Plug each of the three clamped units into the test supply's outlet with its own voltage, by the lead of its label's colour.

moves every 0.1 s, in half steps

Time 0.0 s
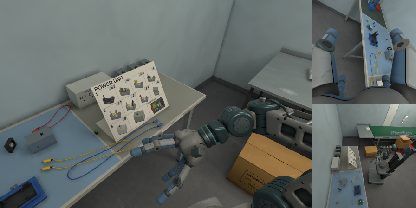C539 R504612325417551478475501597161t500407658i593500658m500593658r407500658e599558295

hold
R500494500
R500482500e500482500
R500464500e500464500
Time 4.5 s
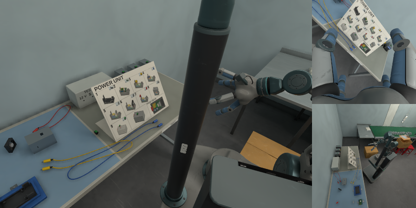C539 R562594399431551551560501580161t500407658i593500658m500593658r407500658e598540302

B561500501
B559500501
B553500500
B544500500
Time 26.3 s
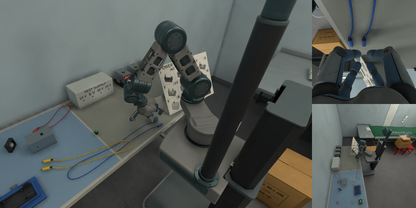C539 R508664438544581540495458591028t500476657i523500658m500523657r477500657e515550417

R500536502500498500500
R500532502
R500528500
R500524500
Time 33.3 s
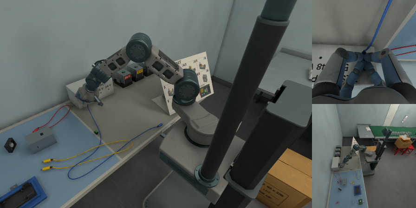C539 R403664464453580537412458479006t500485654i514500654m500509652r491500652e487566430

R496494504517500519500t500522486i467500474m500473478r527500478
R496494504515500517500t500524483i464500469m500469474r530500474
R495494508513500513500t500526482i462500467m500468472r532500472
R493494511
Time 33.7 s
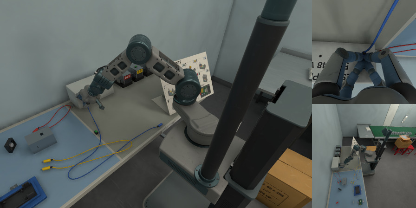C539 R403663464446572543416453475005t500485654i513500654m500508652r492500651e487567427

R489492513
R487492515502502504500
R489492513
R489492515
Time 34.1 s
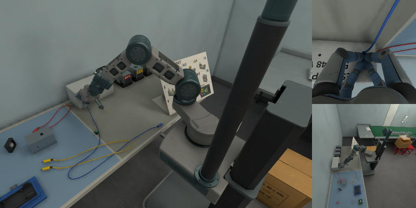C539 R402663465446572544416452475005t500485654i513500654m500508652r492500651e487567427

hold
R489492515
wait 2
R493494509
R498496502
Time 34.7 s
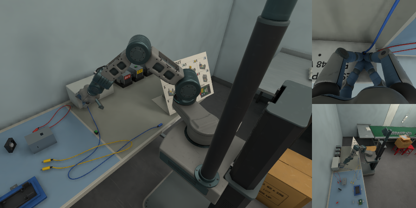C539 R402663465446572544416452475005t500485654i514500654m500508652r492500651e487567427

R500498500
R502498498
R502498498
hold
hold
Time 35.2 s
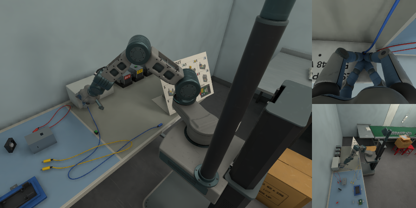C539 R402663465445571545416451475005t500485654i513500654m500508652r492500651e487567426

R500498502
R498498502t500525482r531500473
R498498504t500518488i471500478m500478483r522500483
Rt500504498i492500495m500497498r502500499
Rt500493502i508500502m500513505r487500505
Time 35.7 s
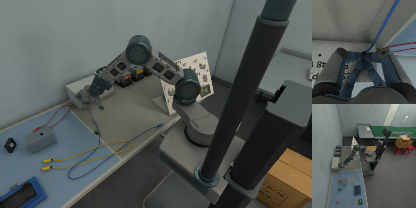C539 R402663465445571545416451475006t500485654i514500654m500509652r491500652e487567427

Rt500491503i511500503m500514505r486500505
Rt500491504i512500504r487500505
R498500504t500493503i510500503m500511504r487500505
R500492502t500498501i502500501m500511505r486500506
